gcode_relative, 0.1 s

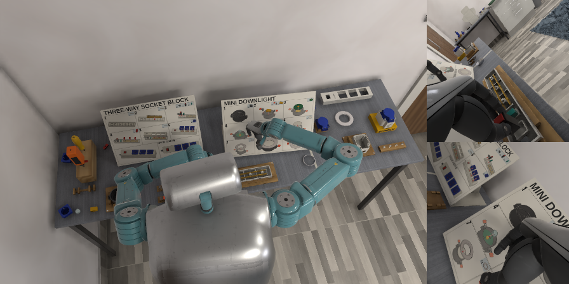R 490 -228 154, 0 0 -100, 86 50 -1, 22, tips 15 21 125, 15 73 126, 6 44 74. L 364 -72 80, 0 1 -100, -8 100 1, 13, tips 15 -33 124, 21 -60 125, 4 -61 125. Base. Camera -276 -27 1498, 50 -1 -87, -10 -99 -4

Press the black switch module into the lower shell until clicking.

T1 G91 G1 X0.0 Y0.0 Z0.0 A0.0 B0.0 C0.0 S22.8
T2 G91 G1 X-1.0 Y0.0 Z-0.8 A0.0 B0.0 C0.0 S0.3
